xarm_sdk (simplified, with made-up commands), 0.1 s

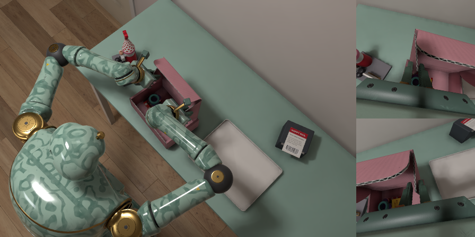R 556 -88 194, 65 -10 -75, -15 -99 0, 17. L 590 118 194, 64 -10 -76, -16 -99 0, 16. Base. Camera 122 -410 1439, 29 25 -93, 67 -75 1
right.set_servo_cartesian([555.9, -87.6, 194.5, -179.8, -41.2, -8.8])
right.set_gripper_position(128)
left.set_servo_cartesian([589.9, 117.8, 194.4, -179.9, -40.2, -9.2])
left.set_gripper_position(125)
base.move(0.0, 0.0, 0.0)

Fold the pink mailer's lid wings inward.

right.set_servo_cartesian([552.2, -99.5, 194.5, -180.2, -44.3, -0.7])
right.set_gripper_position(209)
left.set_servo_cartesian([589.7, 129.8, 193.4, -179.7, -43.4, -17.2])
left.set_gripper_position(214)
